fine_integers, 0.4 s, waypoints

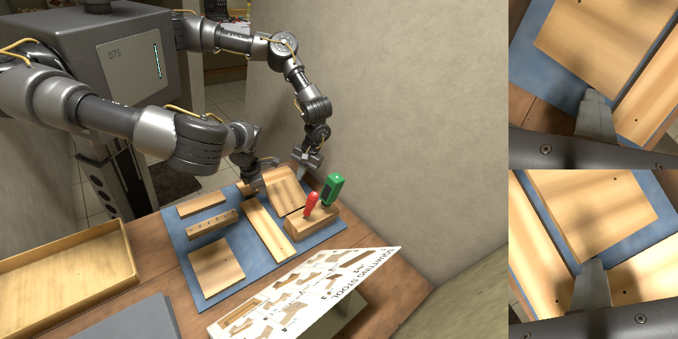R 515 76 76, 33 23 -92, 57 -82 0, 0. L 626 206 80, -5 -17 -98, -95 30 -1, 0. Base. Camera 654 -505 723, -22 70 -68, 92 37 9
51544,7610,7622,-28228,-8894,-5918,0,62578,20640,7994,17660,-24189,1660,0,0,0,0

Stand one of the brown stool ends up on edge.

50348,9948,11331,-29145,-6576,-6226,7,62838,20748,11550,17584,-24287,1537,19,3,0,2
